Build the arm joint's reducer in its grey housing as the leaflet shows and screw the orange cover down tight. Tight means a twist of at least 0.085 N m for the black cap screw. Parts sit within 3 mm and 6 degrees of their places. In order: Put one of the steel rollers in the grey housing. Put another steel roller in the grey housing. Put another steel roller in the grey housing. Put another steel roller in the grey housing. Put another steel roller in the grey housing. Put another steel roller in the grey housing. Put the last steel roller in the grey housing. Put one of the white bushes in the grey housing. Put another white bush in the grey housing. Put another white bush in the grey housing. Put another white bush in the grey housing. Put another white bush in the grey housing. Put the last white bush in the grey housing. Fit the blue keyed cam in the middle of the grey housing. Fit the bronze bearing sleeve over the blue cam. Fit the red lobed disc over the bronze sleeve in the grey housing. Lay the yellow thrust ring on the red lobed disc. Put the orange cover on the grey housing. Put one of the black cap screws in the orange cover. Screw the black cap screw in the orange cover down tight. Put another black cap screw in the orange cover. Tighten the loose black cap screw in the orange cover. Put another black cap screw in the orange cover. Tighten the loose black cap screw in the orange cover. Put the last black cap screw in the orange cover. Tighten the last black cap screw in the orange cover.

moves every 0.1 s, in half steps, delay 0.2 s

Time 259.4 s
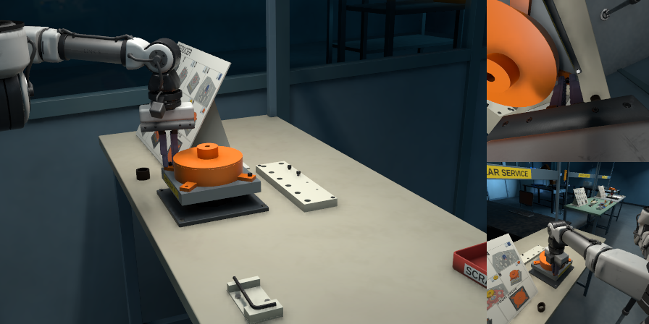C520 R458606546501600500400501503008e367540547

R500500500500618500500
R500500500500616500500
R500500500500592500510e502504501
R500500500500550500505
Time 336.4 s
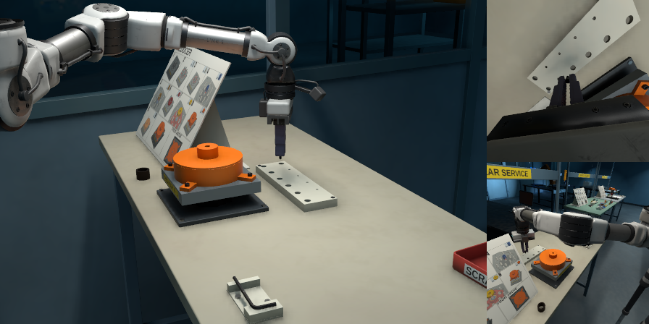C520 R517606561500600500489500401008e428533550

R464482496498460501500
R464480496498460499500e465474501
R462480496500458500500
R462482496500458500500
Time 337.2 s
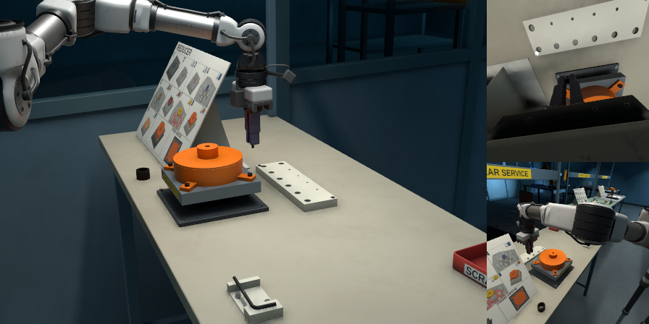C520 R501598559501600500545500411008e413524551

R462488496500460500500e460502503
R461498498500462500500e460502501
R464512496500468500500
R476528497499480502500
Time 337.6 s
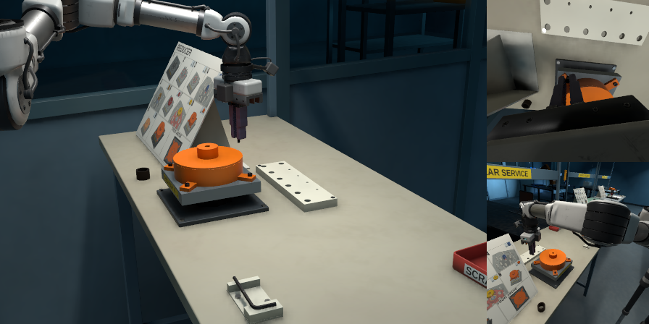C520 R494595559500600500568499427008e405521551

R486540498500490500500
R496532499
hold
R500500500500500500500
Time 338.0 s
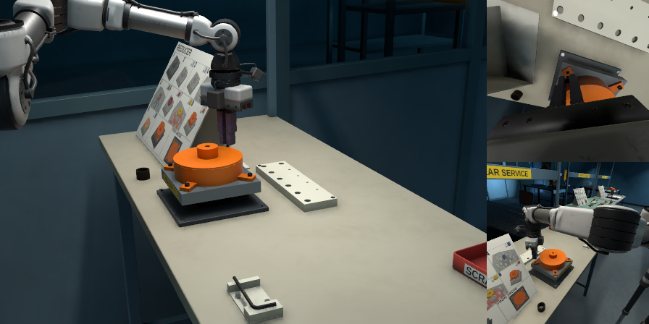C520 R488600558500600500579500439008e400523551

hold
R500500500
hold
R502504501
R502506501
R502508501
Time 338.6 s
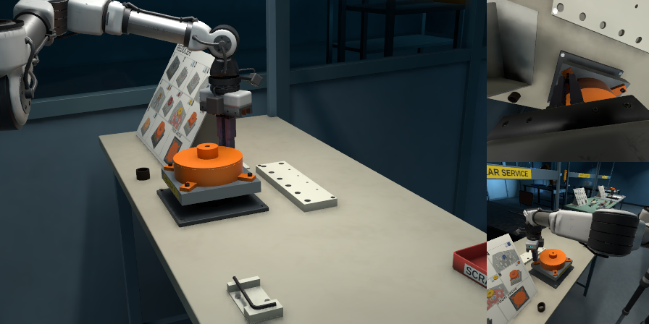C520 R488601558500600500579499439008e400524551

R500508500
R500508500
R500508500
R500510500
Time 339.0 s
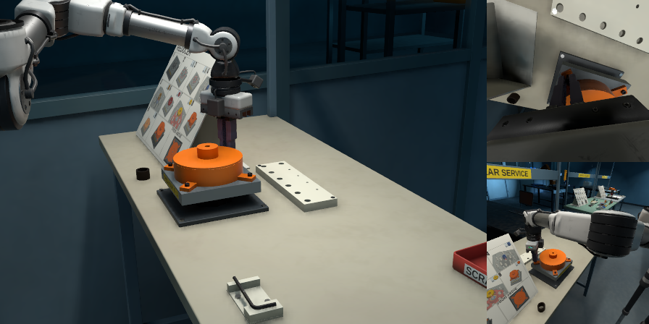C520 R488603558500600500579499439008e400525552

R500510500
R500510500
R500506500
hold
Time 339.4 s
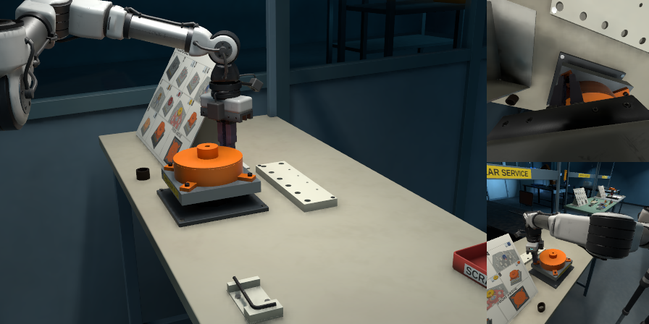C520 R488605558500600500579499439008e401526552

hold
hold
R498502499500506500500e502494499
R498502499500542500500e502500501
R501502498500584500500
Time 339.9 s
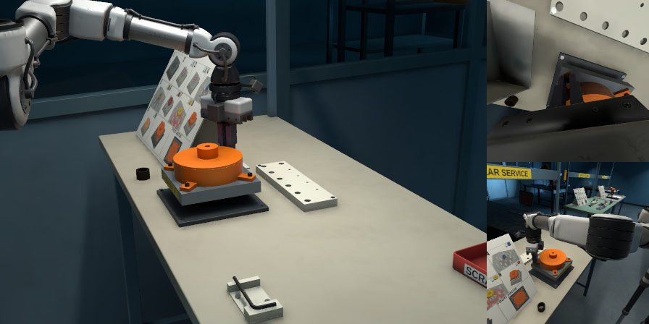C520 R489605558501600500579499439008e400526552

R501502498500606500500e495520505
R501502498500612500500
R500502500500612500500e497516503
R500502500500612500500
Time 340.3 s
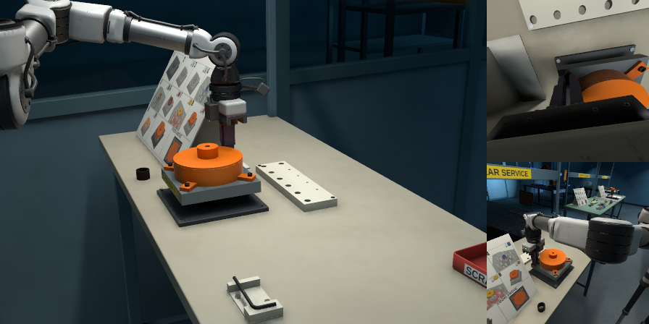C520 R489605558501600500535500406008e400528552

R500502500500612500500e497518503
R501502498500604500510
R501502498500568500505
R501502498500530500500e500502500
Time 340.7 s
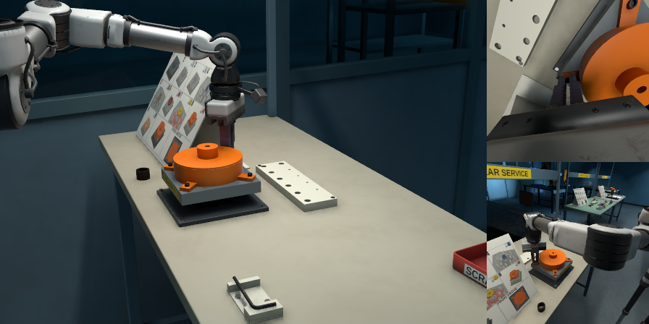C520 R488605558500600500459500409008e400532553

hold
hold
hold
R499502502500492500500
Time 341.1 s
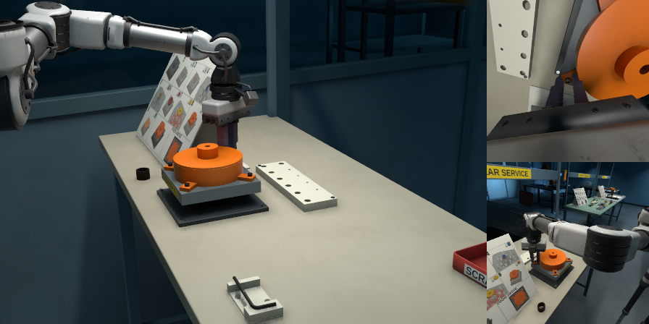C520 R489605558500600500440500420013e399533553

R499502502500456500500
R499502502500416500500e501488498
R500500500500392500500
R500498500500388500500e503480497
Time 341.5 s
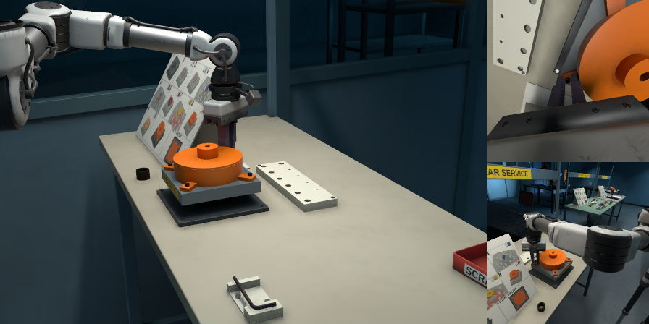C520 R488606558500600500457500410013e399533553

R500500500500388500500
R500500500500388500500e505478495
R500500500500388500500
R500500500500388500500e505480495
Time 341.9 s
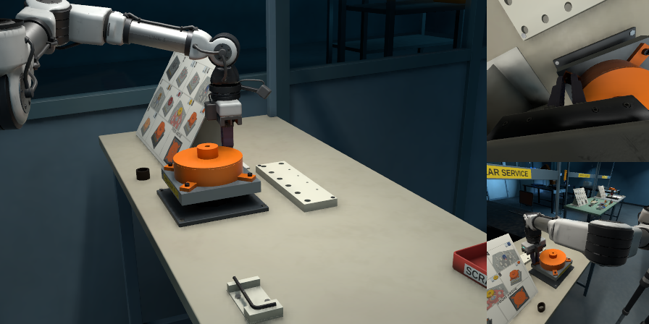C520 R488606558501600500532499405013e400529553

R500502500500390500500
R500500500499390502500e508476494
R500500500499388502500
R500500500500388500500e508472492
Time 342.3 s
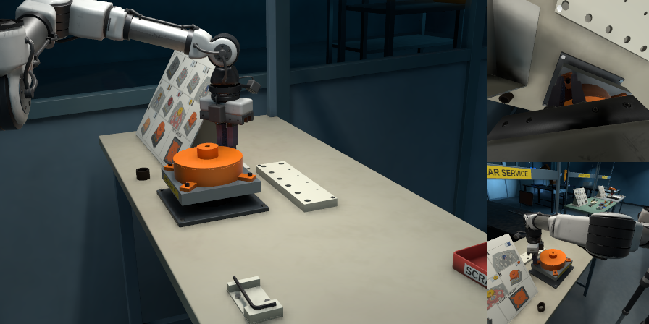C520 R488606558501600500589499455013e401526552

R500500500500388500500e501492498
R500500500500388500500e498506501
R499500502500388500500
R499500502502396501500
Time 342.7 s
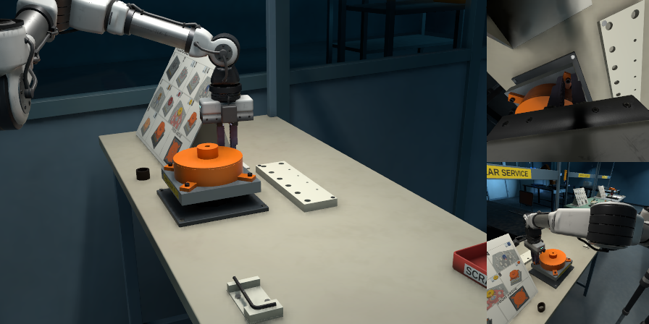C520 R488606558500600499595500530013e402521551

R500500500502432501500
R501500498500472500500
hold
hold
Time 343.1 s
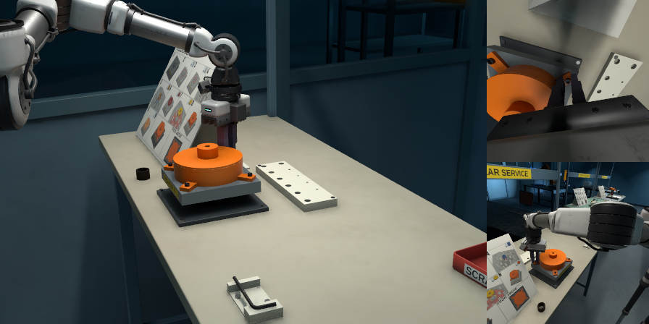C520 R488606558500600500562500578013e402521551

hold
R500500500500500500487
hold
hold
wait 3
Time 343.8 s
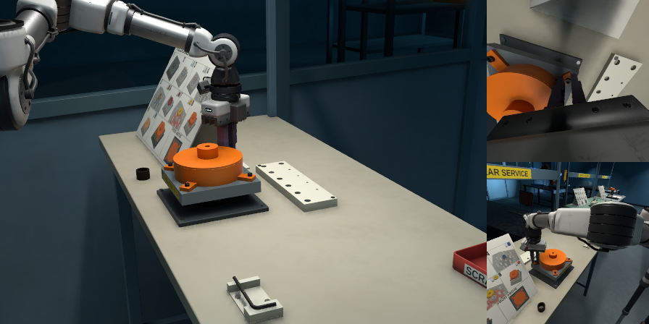C520 R488606558500600500562500579013e402521551

R500500500500524500500e500498500
R500500500500564500500
R500500500500596500500
R500500500500610500500e494524507
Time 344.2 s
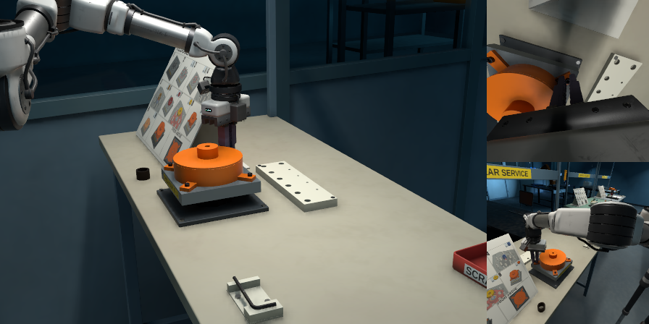C520 R488606558501600500566500576008e402521551

R500500500500612500500
R500500500500610500500e493516504
R500500500498610499500
R498500499500612500500e497516503
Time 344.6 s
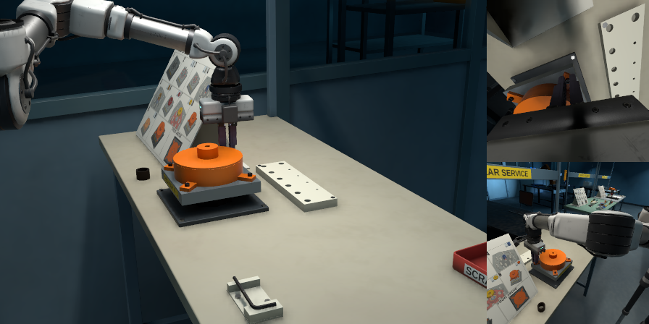C520 R488606558500600500599500514008e401526552

R498500499500612500500
R498500499500610500500e495514503
R498500499500610500500
R498500499500612500500e501512502
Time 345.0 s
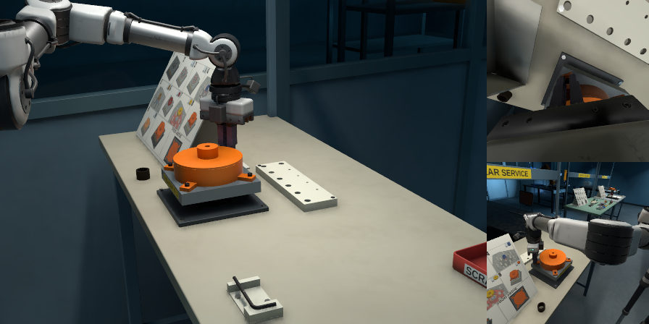C520 R489606558501600500581500441008e400529553

R498500499500612500500
R498500499500610500500e499512502
R498500499499610502500
R498500499499612502500e499512502
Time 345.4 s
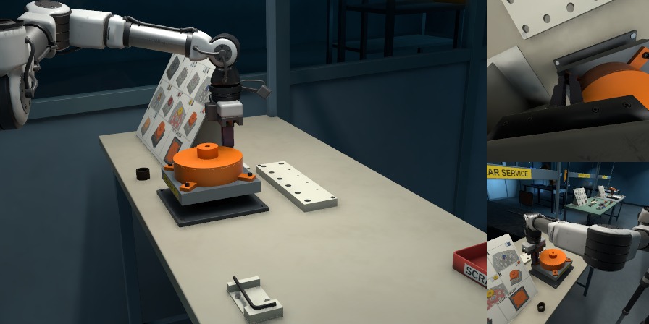C520 R489606558501600500516500401008e399532553

R498500499500588500510
R500500500500546500505
hold
hold
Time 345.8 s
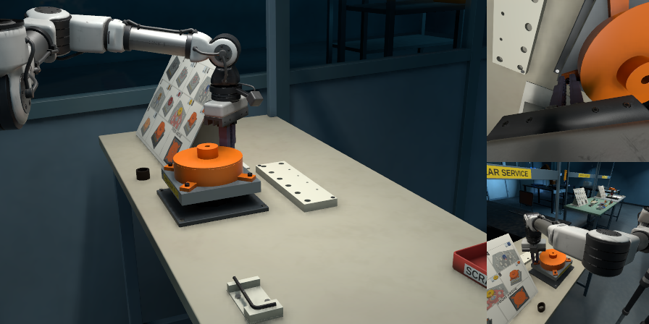C520 R488606558501600500447500415008e399535554

R498500499500500500500
hold
R500500500500476500500
R502500501500436500500e502490499
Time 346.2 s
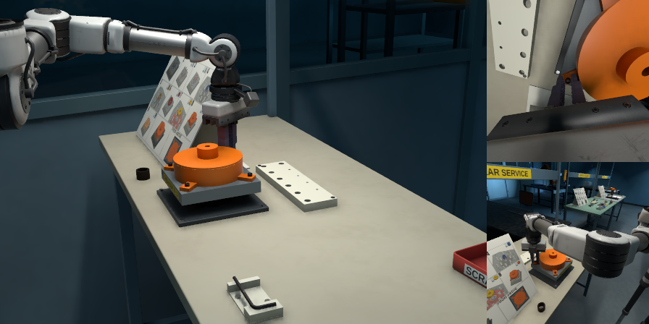C520 R488606558500600500442500419013e399536554

R500500500500402500500
R500500500500390500500e505482497
R500500500500388500500
R500500500500388500500e505482497
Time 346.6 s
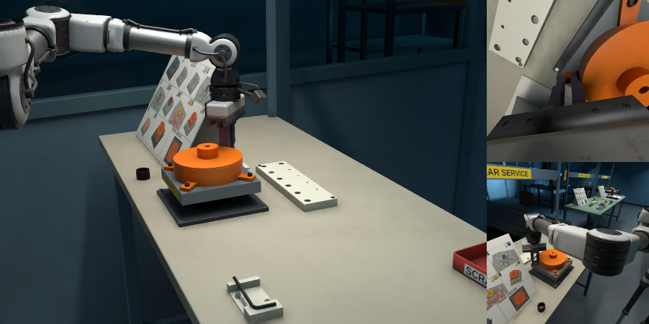C520 R488606558500600500476500403013e399534554

R500500500500388500500
R500500500500390500500e503482497
R500500500500390500500
R500500500500388500500e505480495
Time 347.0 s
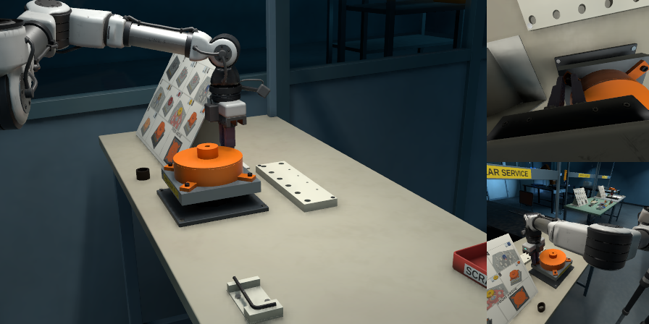C520 R488606558500600500551500414013e400531553

R500500500500388500500
R500500500500388500500e505478495
R500500500500388500500
R500500500500388500500e506474493
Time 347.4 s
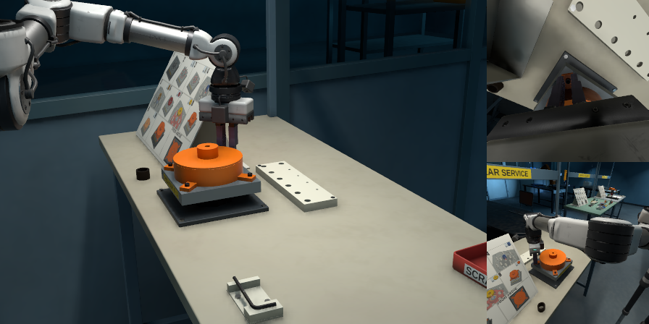C520 R488606558500600500599500484013e401527552

R500500500500388500500
R500500500500388500500
R500500500500412500500e505484495
R500500500500454500500
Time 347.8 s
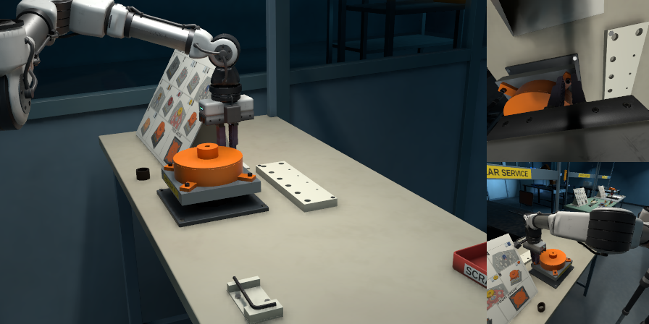C520 R488606558500600500587500549013e402523551

R500500500500486500500
hold
hold
R500500500500502500487
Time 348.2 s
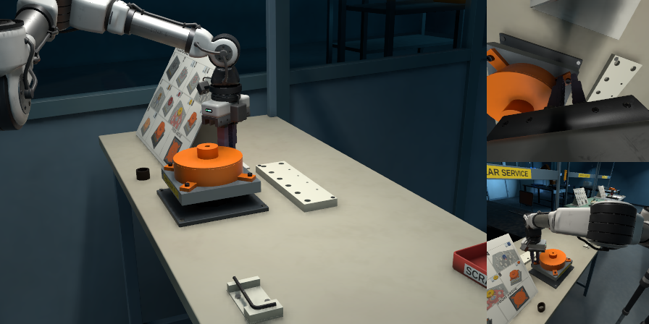C520 R488606558500600500560500580013e402521551

hold
hold
hold
hold
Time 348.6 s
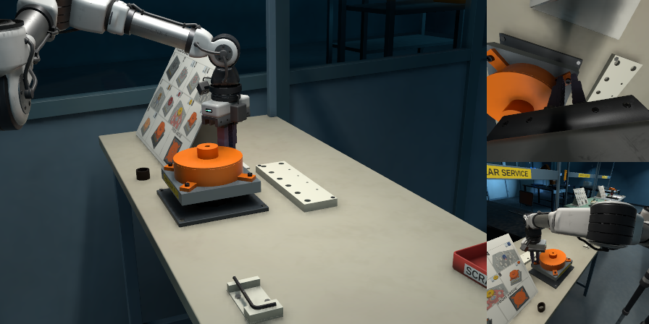C520 R488606558500600500561500579013e402521551

hold
R500500500500506500500
R500500500500542500500
R500500500500582500500e495516505
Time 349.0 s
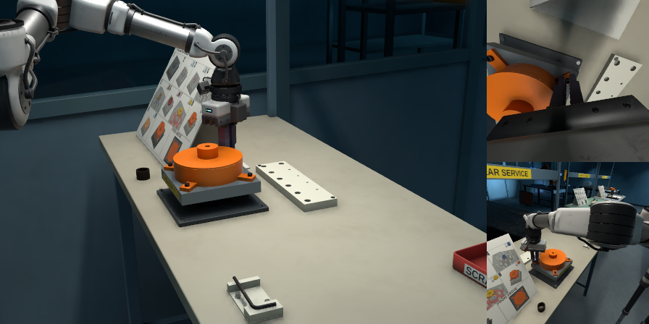C520 R488606558500600500561500579008e402521551

R500500500500606500500
R500500500500612500500e496518505
R500500500498612499500
R498500499498612499500e495518505
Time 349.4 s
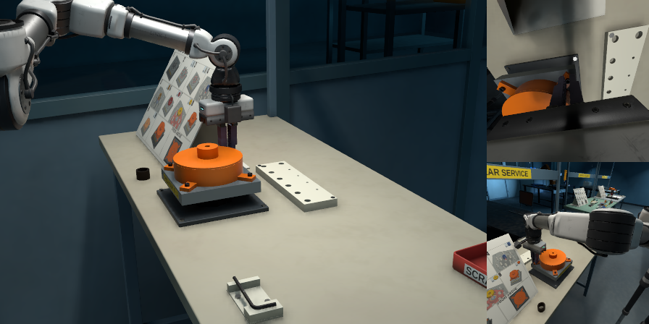C520 R488606558500600500594500535008e401524551

R498500499500612500500
R500500500500612500500e497516503
R500500500500612500500
R500500500500612500500e497516503
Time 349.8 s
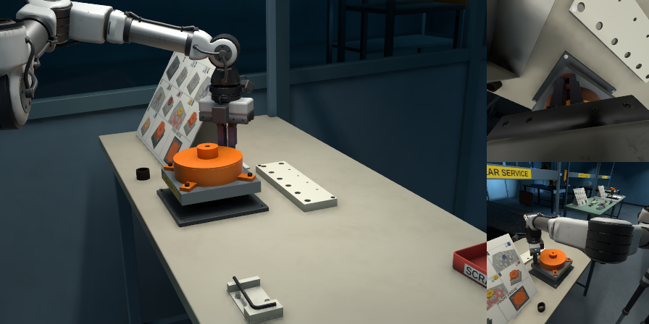C520 R489606558501600500591499458008e400528552

R498500499500612500500
R498498499500612500500e499512502
R498498499499612502500
R500498500500612500500e499512502
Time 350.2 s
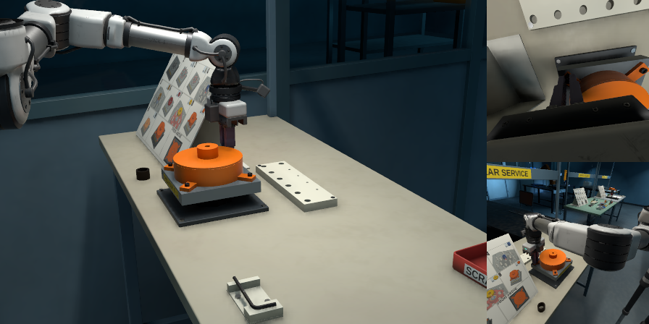C520 R489606558501600500536500407008e399532553

R500498500500612500500
R500498500500604500510e499512502
R498498499500568500505
R498498499500530500500
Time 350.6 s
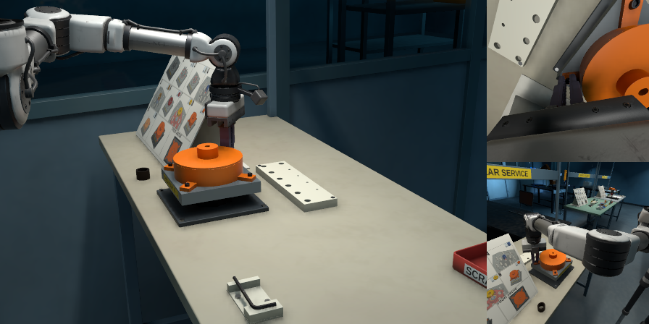C520 R488606558501600500460500408008e399535554

hold
R499500498499494502500
R500500500499456502500e502490499
R500500500500416500500
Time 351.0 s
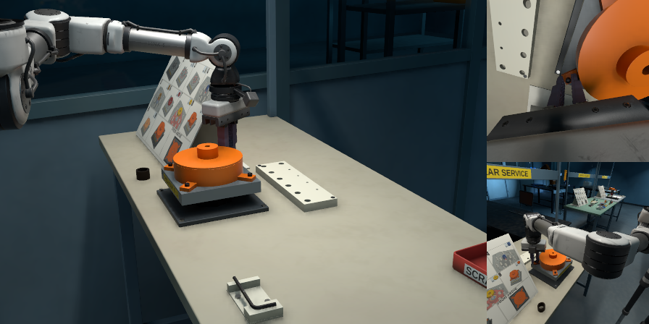C520 R488606558501600500441500419013e399536554

R500500500500392500500e501486498
R500500500500388500500
R500500500500388500500e505482497
R500502500500388500500
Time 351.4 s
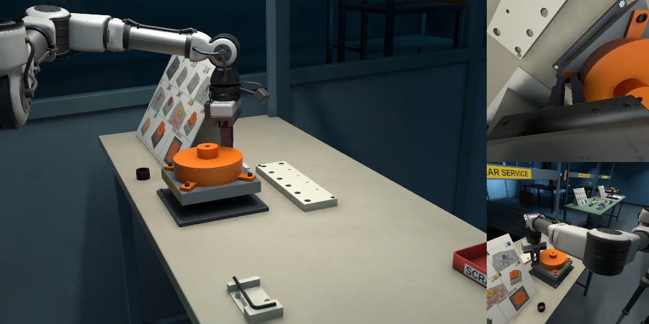C520 R488606558500600500495500400013e399534554

R500500500500388500500e503482497
R500500500500388500500
R500498500500390500500e505478495
R501500498500390500500
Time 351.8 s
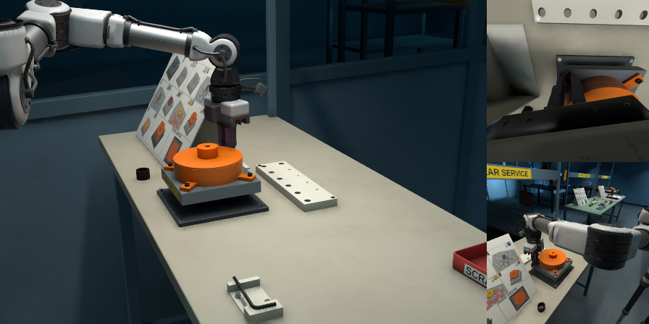C520 R488606558501600500567500425013e399531553

R500500500500388500500e505478495
R500500500500388500500
R500500500500388500500e505480495
R500500500500388500500
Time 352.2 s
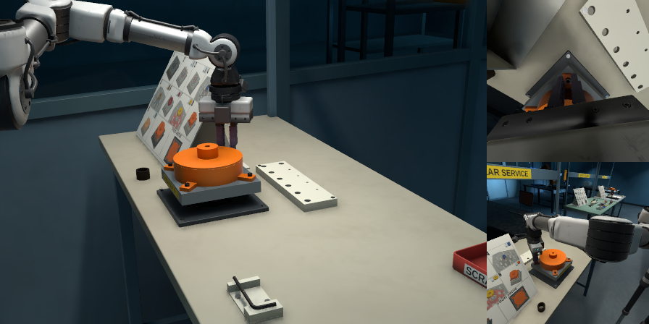C520 R488606558500600500600500493013e400527552

R500498500500388500500e508476494
R500500500500396500500
R500498500500432500500
hold
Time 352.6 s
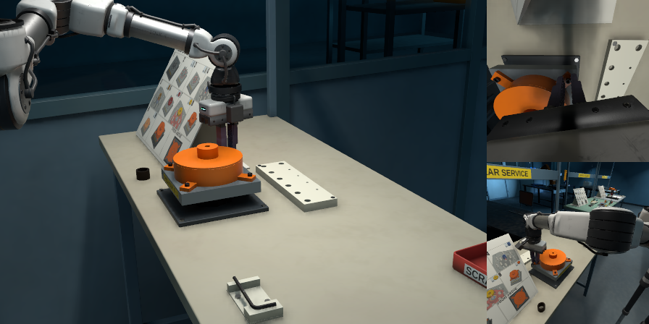C520 R488606558500600500576500565013e401523551

hold
R500500500500500500500
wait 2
R500500500500500500487
hold
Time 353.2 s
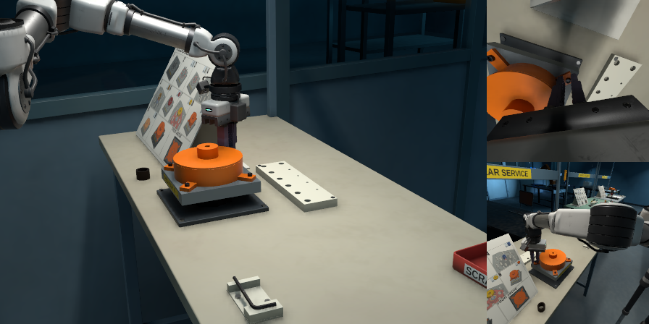C520 R488606558500600500561500579013e402522551

hold
hold
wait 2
R500500500500524500500e500500500
R500500500500564500500
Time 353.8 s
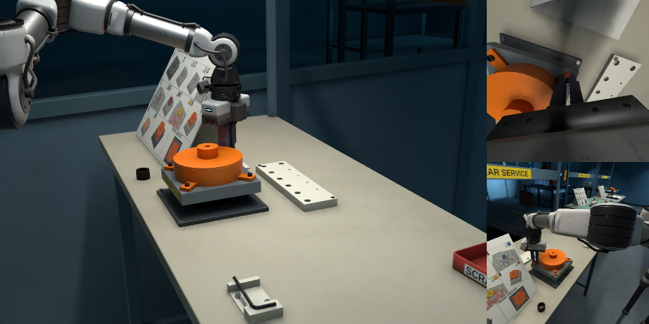C520 R488606558501600500561500579008e402522551

R500500500500598500500e496520505
R500500500500610500500
R500500500500612500500e495518505
R500500500498610499500
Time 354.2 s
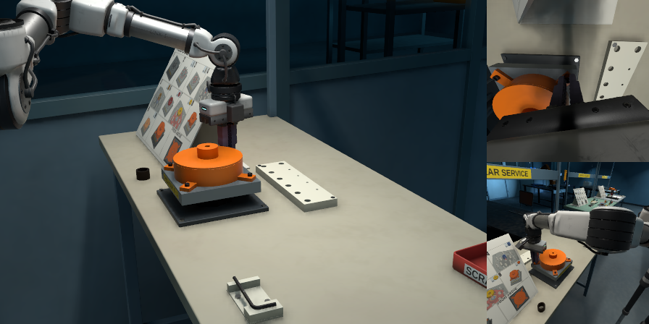C520 R488606558500600500586500551008e401524551

R500500500500612500500e497516503
R498500499500612500500
R498500499500612500500e497516503
R498500499500610500500
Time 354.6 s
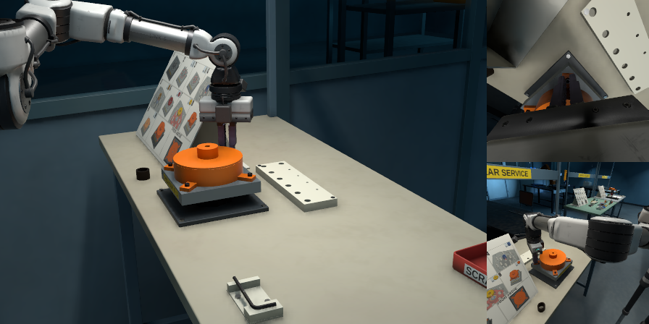C520 R489606558501600500597499477008e400528552

R498500499500612500500e497516503
R500500500500612500500
R498500499499612502500e499512502
R498500499500612500500
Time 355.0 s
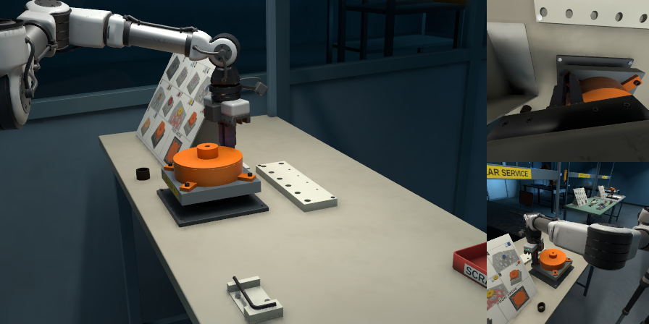C520 R489606558501600500553500415008e399532553

R498500499500612500500e498510501
R498500499500610500500
R498500499499588502510e504506501
R500500500499548502505
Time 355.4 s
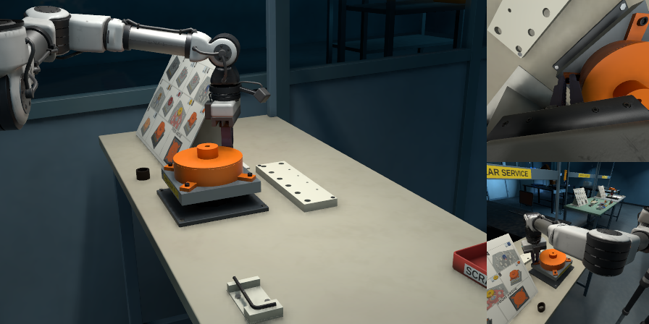C520 R489606558501600500478500402008e399535554

hold
hold
hold
hold
